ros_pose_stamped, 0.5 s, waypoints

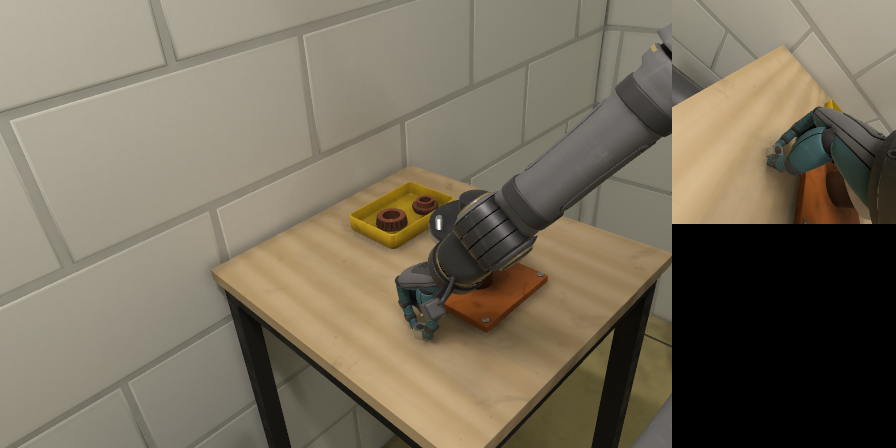R 438 169 15, 0 0 -100, 99 -12 0, 5, tips 13 25 105, 14 50 105, 6 36 59. Base. Camera 67 562 504, 69 -52 -51, -65 -75 -12
pose: {position: {x: 0.4381, y: 0.1689, z: 0.0153}, orientation: {x: -0.749, y: -0.662, z: 0.000, w: 0.001}}
gripper: {position: 0.0049}
thumb: {thumb_x: 0.0126, thumb_y: 0.0255, thumb_z: 0.1047}
index: {index_x: 0.0140, index_y: 0.0496, index_z: 0.1055}
middle: {middle_x: 0.0057, middle_y: 0.0363, middle_z: 0.0594}
base: {forward: 0.0000, left: 0.0000, turn_left: 0.000}

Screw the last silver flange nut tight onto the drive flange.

pose: {position: {x: 0.4412, y: 0.1610, z: 0.0651}, orientation: {x: -0.717, y: -0.697, z: 0.000, w: 0.000}}
gripper: {position: 0.0000}
thumb: {thumb_x: 0.0144, thumb_y: 0.0406, thumb_z: 0.1000}
index: {index_x: 0.0159, index_y: 0.0356, index_z: 0.0999}
middle: {middle_x: 0.0058, middle_y: 0.0364, middle_z: 0.0540}
base: {forward: 0.0000, left: 0.0001, turn_left: 0.000}
